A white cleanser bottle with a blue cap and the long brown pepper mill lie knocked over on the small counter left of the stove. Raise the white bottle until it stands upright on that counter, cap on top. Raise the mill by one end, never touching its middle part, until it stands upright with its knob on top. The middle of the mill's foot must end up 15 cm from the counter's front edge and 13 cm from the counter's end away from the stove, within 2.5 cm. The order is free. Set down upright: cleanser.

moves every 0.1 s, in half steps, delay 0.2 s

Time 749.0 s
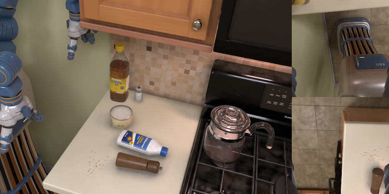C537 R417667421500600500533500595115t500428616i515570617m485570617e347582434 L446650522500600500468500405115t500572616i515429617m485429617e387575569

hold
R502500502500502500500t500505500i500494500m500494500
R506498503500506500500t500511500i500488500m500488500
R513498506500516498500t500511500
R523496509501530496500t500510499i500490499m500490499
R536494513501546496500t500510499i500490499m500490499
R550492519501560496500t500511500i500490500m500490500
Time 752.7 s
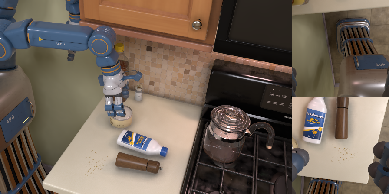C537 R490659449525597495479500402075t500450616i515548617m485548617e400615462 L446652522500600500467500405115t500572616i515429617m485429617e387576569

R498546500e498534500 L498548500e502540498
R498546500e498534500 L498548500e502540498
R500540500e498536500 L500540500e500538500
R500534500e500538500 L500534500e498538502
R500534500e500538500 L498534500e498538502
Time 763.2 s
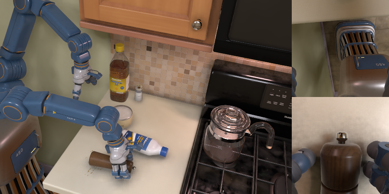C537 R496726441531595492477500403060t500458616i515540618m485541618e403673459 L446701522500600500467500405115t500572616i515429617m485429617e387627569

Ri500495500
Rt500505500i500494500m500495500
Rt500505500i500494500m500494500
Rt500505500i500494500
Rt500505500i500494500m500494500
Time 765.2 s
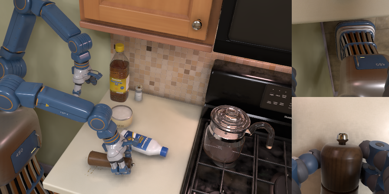C537 R494721441543590490477500403037t500470615i515530617m484528617e397661459 L446701522500600500467500405115t500572616i515429617m485429617e387627569

R471452508490500458500
R466454509490500458500
R464460509490500458500
R462464511490500458500
R458464510490500458500
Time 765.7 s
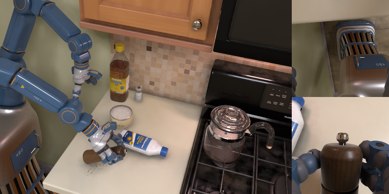C537 R486709443575564482477500403037t500470615i515530617m484528617e380639464 L446701522500600500467500405115t500572616i515429617m485429617e387627569

R458464510490500456500
R458466510490500456500
R460468512490500456500i500479490m502481491
R462470513490500456500e503508533
R466476513490500456500
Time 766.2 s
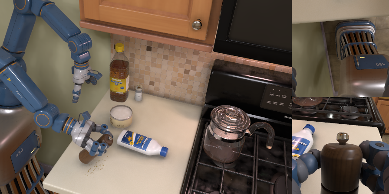C537 R475699446594527478477500403037t500470615i515530617m484528617e371632479 L446701522500600500467500405115t500572616i515429617m485429617e387627569

R472480514490500456500
R476490515490500458500
R478500515490500460500e555546528
R480504511491500466500
R486506510494500473500
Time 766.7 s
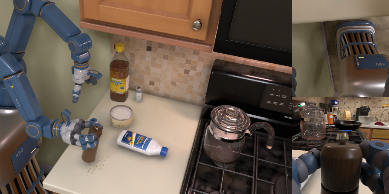C537 R466695449596485477477500403037t500470615i516530617m484528617e377638486 L446701522500600500467500405115t500572616i515429617m485429617e387627569

R491504505497500481500
R495502503497500490500
hold
hold
hold
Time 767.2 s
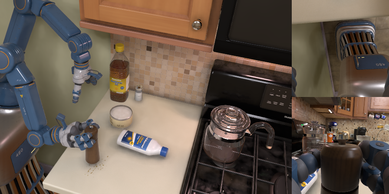C537 R463697451592467478477500403037t500470615i516530617m484528617e387647490 L446701522500600500467500405115t500572616i515429617m485429617e387627569

hold
R500504500498500498500
R498508500497500495500
R498510500497500495500
R500508500497500495500
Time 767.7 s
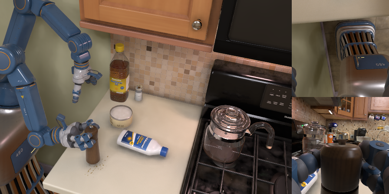C537 R463697451591465479477500403037t500470615i516530617m484528617e388648490 L446701522500600500467500405115t500572616i515429617m485429617e387627569

R500508500
R500510500i498479490m502482491
R500498500
hold
hold
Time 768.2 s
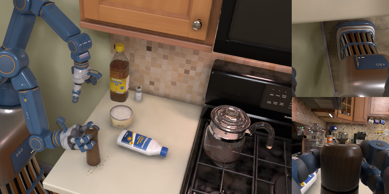C537 R463699451590462479477498403037t500469615i516529617m485528617e391651490 L446701522500600500467500405115t500572616i515429617m485429617e387627569

hold
hold
hold
R498500502t500514494i499487495m502489495 L503498496t500497500i500505500m500505500
Rt500502499i500497499m500498499 L508498489499500496500t500495500
